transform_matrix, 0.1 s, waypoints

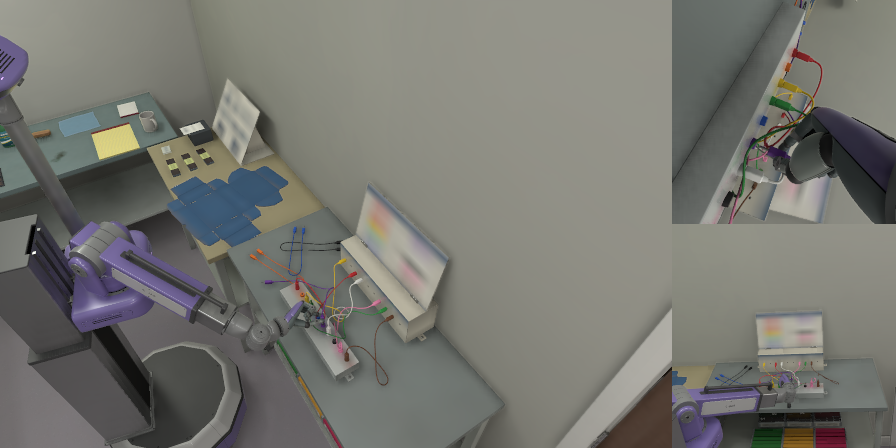R 655 -279 90, 90 -29 -34, 33 94 7, 0, tips 14 41 122, 16 62 122, 6 33 70, -7 29 64, -17 31 56. Base. Camera 462 -1136 1392, 21 68 -70, 95 -32 -3
matrix: -0.301 0.329 0.895 0.655 0.171 0.942 -0.289 -0.279 -0.938 0.067 -0.340 0.090; gripper: 0.000; thumb: 0.014 0.041 0.122; index: 0.016 0.062 0.122; middle: 0.006 0.033 0.070; ring: -0.007 0.029 0.064; little: -0.017 0.031 0.056
base: 0.000 0.000 0.000

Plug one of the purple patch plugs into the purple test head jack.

matrix: -0.297 0.328 0.897 0.655 0.183 0.941 -0.283 -0.278 -0.937 0.080 -0.340 0.083; thumb: 0.017 0.055 0.117; index: 0.017 0.051 0.120; middle: 0.007 0.032 0.069; ring: -0.008 0.028 0.063; little: -0.016 0.031 0.058
